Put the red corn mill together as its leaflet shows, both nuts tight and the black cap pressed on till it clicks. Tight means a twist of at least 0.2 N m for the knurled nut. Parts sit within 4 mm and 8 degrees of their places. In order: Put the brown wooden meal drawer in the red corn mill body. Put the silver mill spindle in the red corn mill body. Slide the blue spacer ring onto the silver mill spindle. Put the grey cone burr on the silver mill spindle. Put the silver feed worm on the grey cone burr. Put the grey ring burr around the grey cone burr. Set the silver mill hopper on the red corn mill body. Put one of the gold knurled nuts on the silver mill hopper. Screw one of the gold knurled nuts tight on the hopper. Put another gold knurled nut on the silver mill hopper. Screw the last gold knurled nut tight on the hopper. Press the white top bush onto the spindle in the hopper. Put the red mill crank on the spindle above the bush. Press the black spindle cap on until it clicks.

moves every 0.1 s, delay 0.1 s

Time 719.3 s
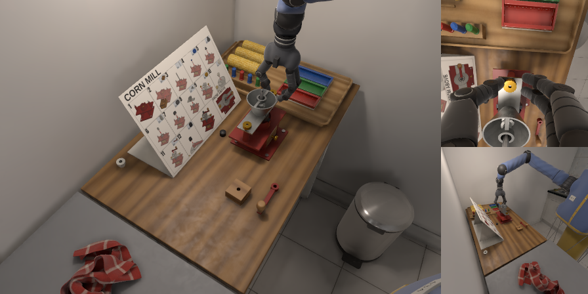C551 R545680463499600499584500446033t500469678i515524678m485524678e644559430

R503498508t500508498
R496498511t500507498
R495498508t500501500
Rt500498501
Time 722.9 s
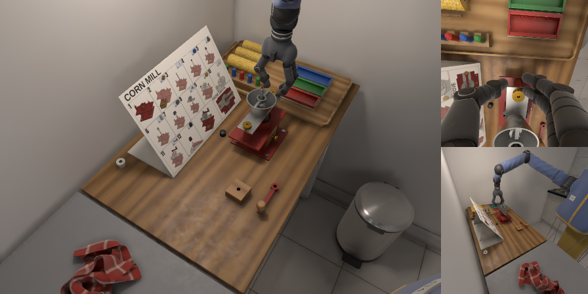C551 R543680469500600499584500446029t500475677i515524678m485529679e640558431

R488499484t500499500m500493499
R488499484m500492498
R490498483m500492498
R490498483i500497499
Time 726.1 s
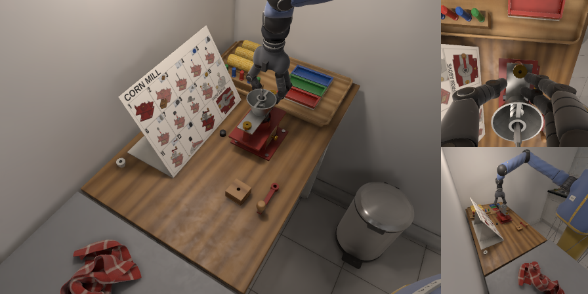C551 R537680457500600500584500446028t500474677i515527679m485523678e636558431

R517498496i500500499
R512499503i500502500
R505499509
R499499515
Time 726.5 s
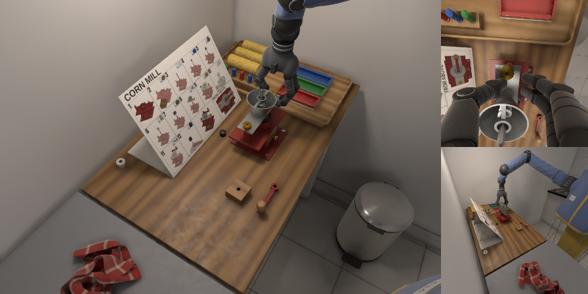C551 R543680456499600500584500446027t500474677i515523677m485524678e643558431

R498499517
R499499511t500503499
hold
Rt500501500
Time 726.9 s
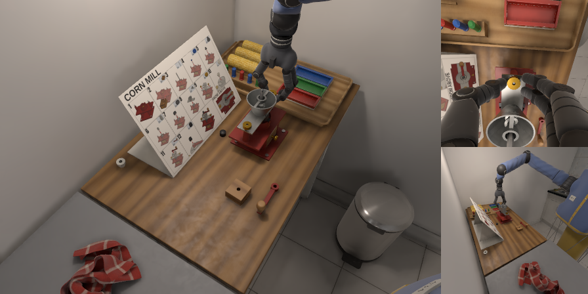C551 R542680462500600499584500446028t500473677i515524677m485524678e641559431

hold
hold
hold
R498499500500494499500t500502499m500499500e491497500
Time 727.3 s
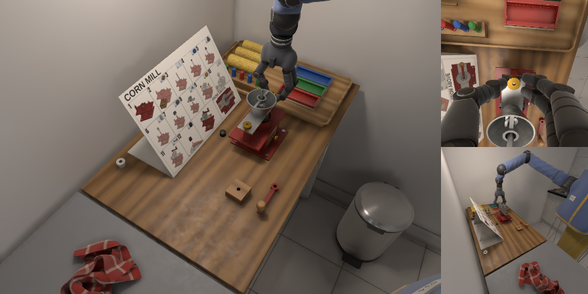C551 R542680462500600500584500446027t500474677i515524677m485524678e641559431

R497499500499486498500t500505498i500498499m500497499
R497499499499475498500t500501500i500499500m500499500
R499499497500466499500t500501500m500499500e495502501
R500498497500460500500t500503500i500498500m500497500e500506502
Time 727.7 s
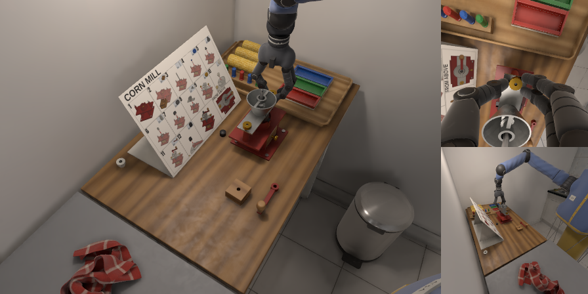C551 R541681463502600499593498465023t500477675i515523677m485522677e637557430

R501499497500461500500t500506498i500496499m500495499
R500499498500476500500t500510497i500492498m500492498
R500498498500494500500t500511496i500492498m500492497
R500498498500506500500t500511496i500492498m500492497
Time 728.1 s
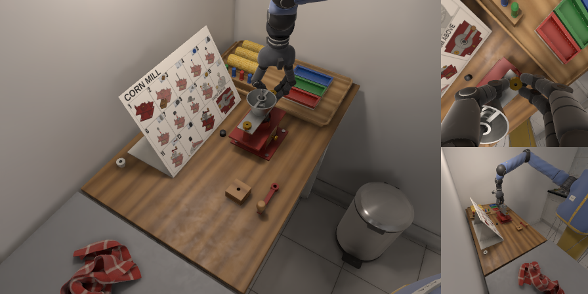C551 R541681462502600500599498514017t500480675i515520677m485519677e637557430

R501498499500513500500t500511496
R500498499500528500500
R500498499501542500500
R501498499501549500500e503513505
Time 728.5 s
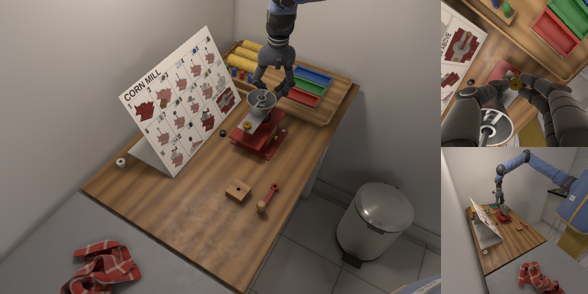C551 R541681462502600499600498493016t500480675i515519677m485518677e638559431

R501498499500550500500
R501498499500549500500
R501498499500546499500e503514505
R500498499500530499500
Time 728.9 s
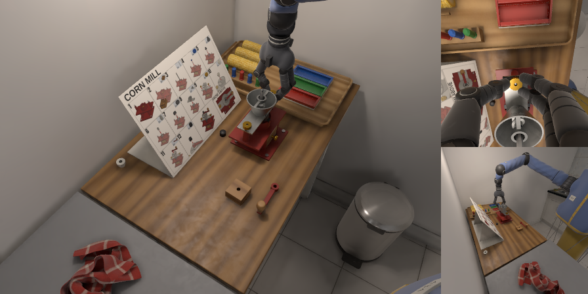C551 R542681463501600498570498429016t500480675i515518677m485518677e640564433

R500498498500512500500
R500498498
hold
hold
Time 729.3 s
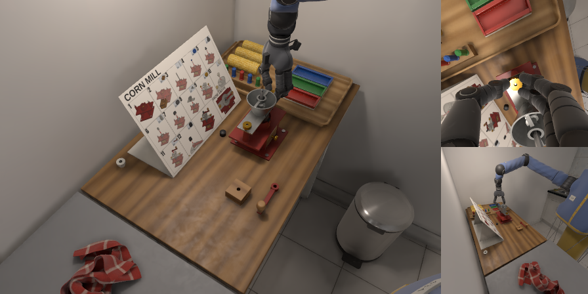C551 R542681463501600498549498413016t500480675i515518677m485518677e641566434

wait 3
R500498498500499500500t500510496i500494498m500494498
R500498498500496500500t500505498i500497499m500497499
R500498498500492500500t500499500i500501500m500501500
R499498498500487500500t500498500i500502500m500502500
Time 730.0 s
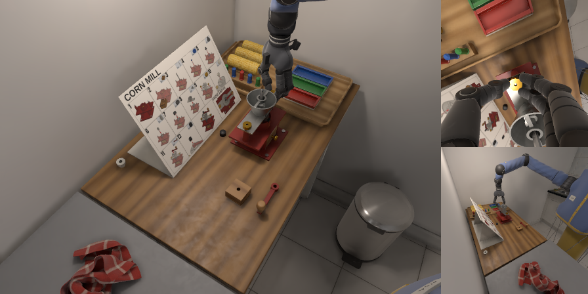C551 R542681463501600498552498415016t500479676i515518677m485518677e641566434

R499498498500472500500t500499500
R499498498500458500500e492490497
R499499497500451500500
R499498497500450500500t500501500
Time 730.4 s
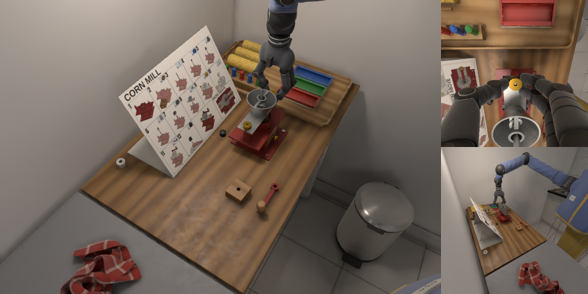C551 R541681463502600498585497448020t500478676i515520677m485520677e639563433

R500498498500453500500
R500499498500457500500t500498501i500500501m500500501e496491497
R500499498500472500500i500498501m500498501
R500498498500491500500i500497501
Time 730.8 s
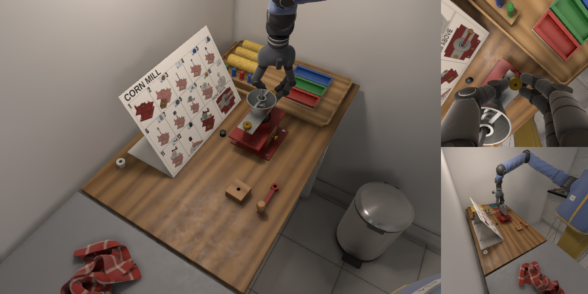C551 R541680462503600500599497511021t500477676i515521677m485520677e638558431

R500499498500505500500t500501500i500500501m500501500
R500499499500512500500t500506498i500497498m500497499
R500499499500525500500t500511496i500493497m500493497
R500499499501539500500t500511496e502511504
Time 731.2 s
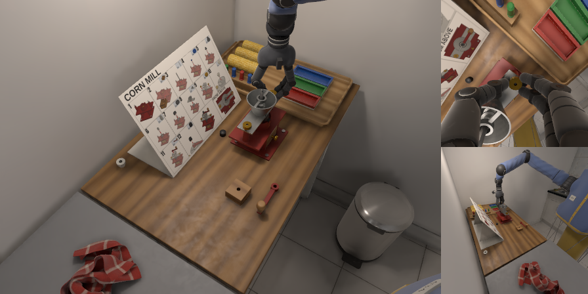C551 R541680462503600500600497502018t500479676i515519678m485519677e638558431

R500498499501547500500t500510496i500493497m500493497
R500498499500550500500t500511496i500492497
R500498500500549500500m500492498e503514505
R501498500500547500500m500493498
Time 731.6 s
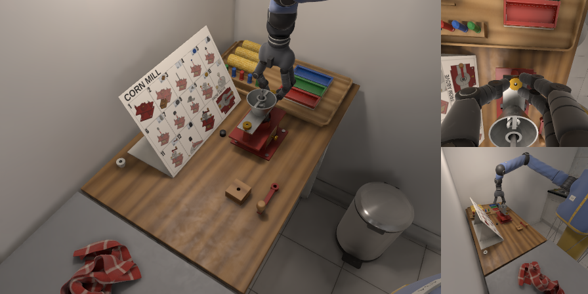C551 R542681463502600498578498437015t500480675i515518677m485517676e640563433

R501498499500533500500t500509497i500494498m500494498
R500498498500514499500t500511497i500492498m500493498
R500498498t500511496m500492497
R500498498500500500500
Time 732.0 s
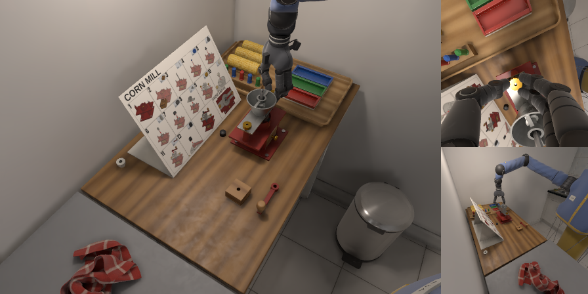C551 R542681463501600498549497413015t500480676i515518677m485517677e641566434

hold
Rt500510497i500494498m500493498
R500498498500499500500t500505498i500497499m500497499
R500498498500498500500t500499500i500501500m500501500
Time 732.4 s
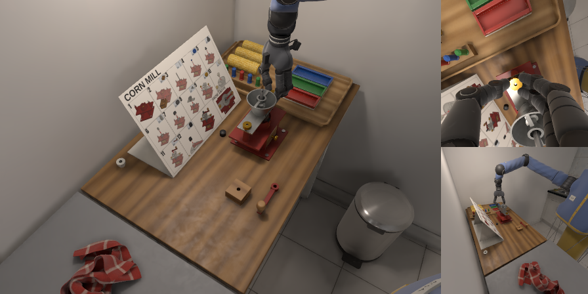C551 R542681463501600498549497413015t500480676i515517677m485517677e641567434

R500499498500495500500t500498500i500502500m500502500
R500499498500491500500t500498500i500502500m500502500
R499499498500479500500e494495499
R499499498500465500500i500501500
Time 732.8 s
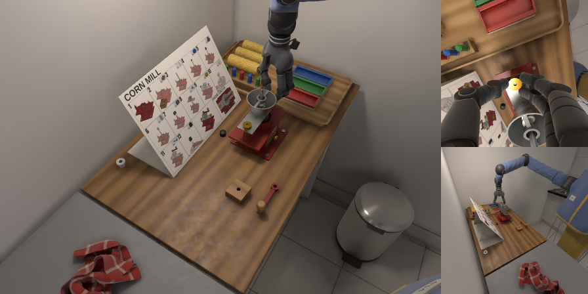C551 R542681463501600498563497423020t500477676i515520678m485520677e641565433

R499498498500457500500
R499499498500456500500e494491497
R500499498500458500500
R500498497500462500500t500498501i500499500m500500501
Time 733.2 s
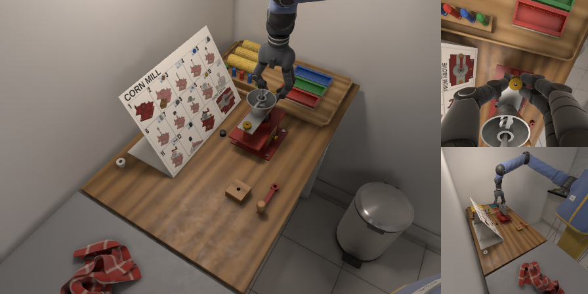C551 R541681463502600499595497468021t500477676i515521678m485520677e639562432

R500499498500474500500i500496500m500497501
R500499498500489500500
Ri500496500m500495500
Rt500504499i500497499m500497499
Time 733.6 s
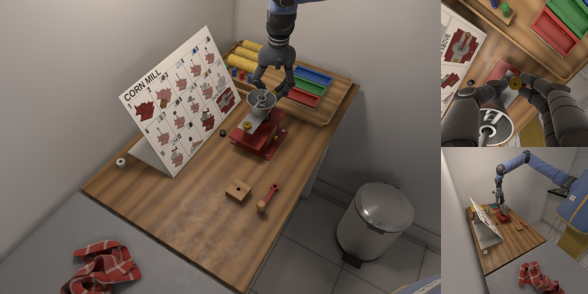C551 R542680462502600499600498499020t500476676i515519678m485518678e638559431

Rt500512496i500491497m500491497
R499499499t500520492i500486494m500486494
Rt500519492i500485493m500485493
Rt500519493i500483494m500485494
Rt500518493
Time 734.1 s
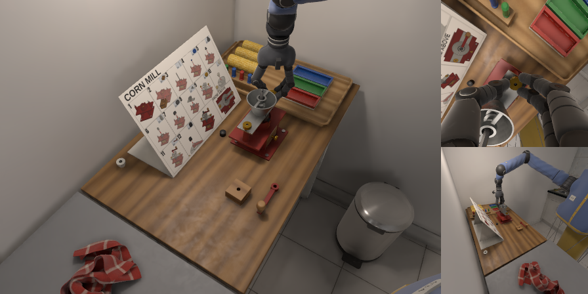C551 R541681462502600499600498499014t500480675i515517678m485516677e638559431

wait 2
R500498499501503500500
R500498499501508500500
R500498499500511500500
R500498499500512500500
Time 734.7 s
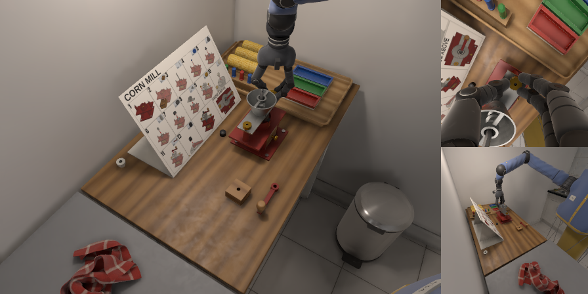C551 R541681462502600500600498491014t500480676i515517678m485516677e638560432

R500498499500512500500e499503501
R500498499500512500500
R500498499500512500500
R500498499500512500500
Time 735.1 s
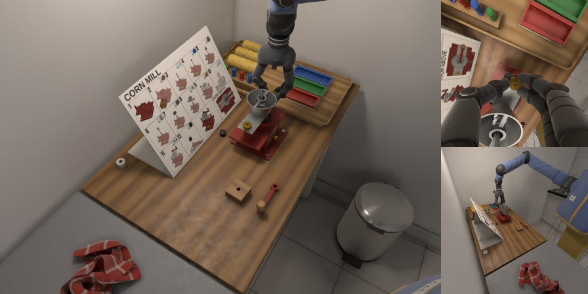C551 R542681462502600499597498475014t500480676i515516678m485516678e638560432

R500498499500510500500
R499498498500507500500
R499498498500505500500t500519492i500487494m500484493
R499498498500505500500
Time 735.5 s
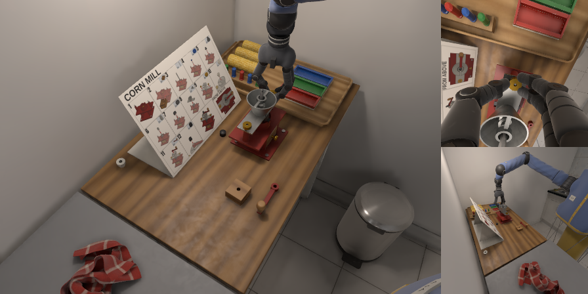C551 R542681463502600499593498463013t500480676i515514677m485517678e639562432

R499498498500505500500
R499498498500504500500
R499498497501506500500
R499498497501510500500
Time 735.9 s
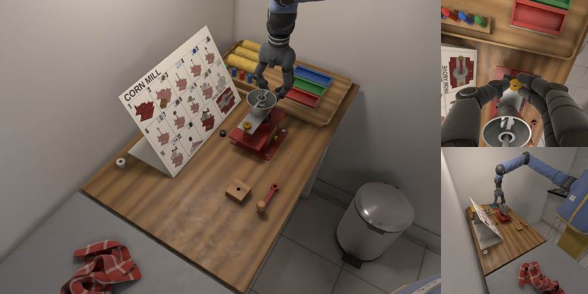C551 R542681463502600499590498457013t500480676i515514677m485518678e639562432

R499498497500510500500
R499498497500507500500
R499498497500505500500
R499498497500505500500i500489495m500481493
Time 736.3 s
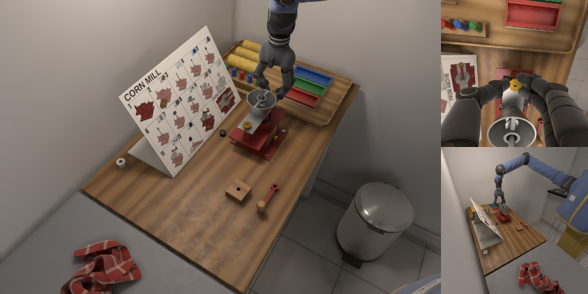C551 R542681463502600499585498447013t500480676i515514677m485518678e640563433

R499498497500504500500
R499498497500504500500
R500498498500500500500
hold
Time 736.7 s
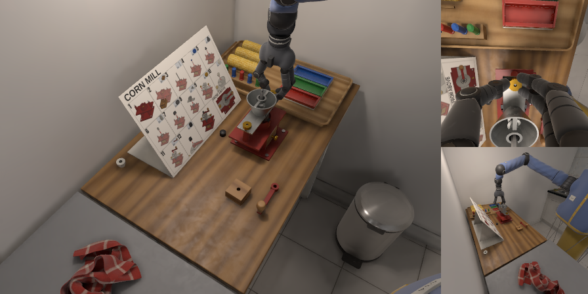C551 R542681463502600499582498443013t500480676i515514677m485518678e640564433

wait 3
Rt500518492i500490496m500482493
Rt500509497i500495498m500491497
Rt500499500i500501500m500500501
Rt500498500i500502500m500502500
Rt500498500i500503500m500503500
Rt500497500i500504500m500503500
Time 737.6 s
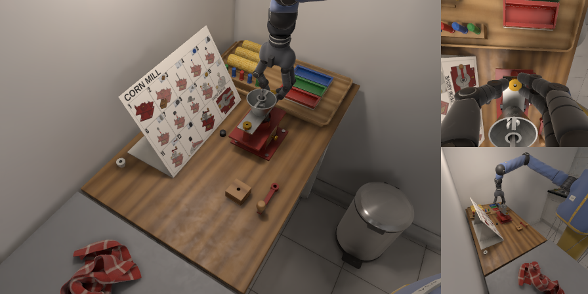C551 R542680463502600499583498445018t500477676i515515677m485520679e640564433

Rm500503500
Rt500497500i500503500
Rt500501500
Ri500501500
Rt500501500i500504500m500502499
R500498499t500499500
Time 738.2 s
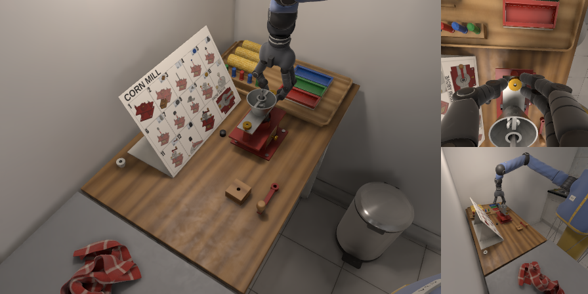C551 R542681463502600499583498444023t500476676i515520677m485523678e640564433

Ri500504501m500501500
R500497499
hold
R500491498
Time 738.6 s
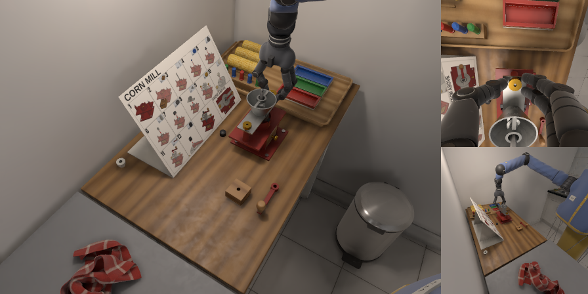C551 R542680463502600499583498444027t500475676i515524678m485525678e640564433

R500482498
R499470499
R499460499t500498501i500501500m500501500e499479492
R494459496i500502500m500502500e494473489
